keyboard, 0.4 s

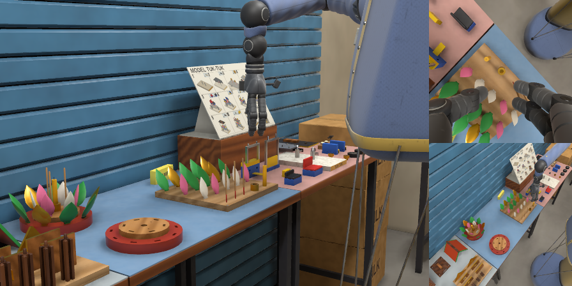R 126 295 1811, 0 100 0, 12 0 -99, 40, tips 0 -32 177, 15 30 178, -15 30 178. Base. Camera 503, 0 19 98, 100 1 0

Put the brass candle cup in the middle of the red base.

> d1 f99
